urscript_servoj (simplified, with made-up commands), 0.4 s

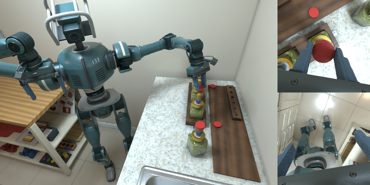R joints 144 41 -102 110 -44 99 -111, 320 -147 396, 0 0 -100, 0 -100 0, 110. L joints 83 100 -68 106 -91 87 21, 368 540 239, 31 9 -95, 26 -97 -1, 39. Torso joints 486. Base. Camera 937 92 761, -77 16 -61, 29 95 -11
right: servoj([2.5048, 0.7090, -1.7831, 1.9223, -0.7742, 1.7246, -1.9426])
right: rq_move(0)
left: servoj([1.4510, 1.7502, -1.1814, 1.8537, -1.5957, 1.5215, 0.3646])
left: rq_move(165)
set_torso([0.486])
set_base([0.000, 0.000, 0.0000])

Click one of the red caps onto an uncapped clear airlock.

left: servoj([1.4864, 1.7736, -1.2675, 1.8800, -1.6033, 1.4681, 0.3676])
left: rq_move(191)
